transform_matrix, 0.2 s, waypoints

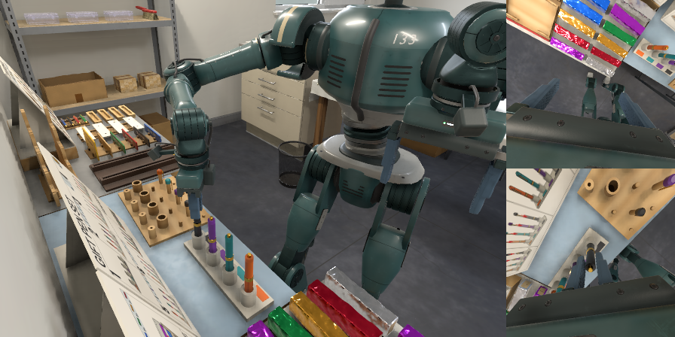R 440 -221 901, 0 0 -100, -82 -57 0, 20. L 371 200 1101, 0 0 -100, 0 -100 0, 110. Base. Camera 837 224 1355, -70 -51 -51, -60 80 2
right matrix: 0.567 -0.824 0.001 0.440 -0.824 -0.567 -0.002 -0.221 0.002 0.000 -1.000 0.901; gripper: 0.020
left matrix: 1.000 0.002 0.000 0.371 0.002 -1.000 0.000 0.200 0.000 0.000 -1.000 1.101; gripper: 0.110
base: 0.000 0.000 0.000

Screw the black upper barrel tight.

right matrix: 0.883 -0.469 0.002 0.440 -0.469 -0.883 -0.001 -0.221 0.002 0.000 -1.000 0.902
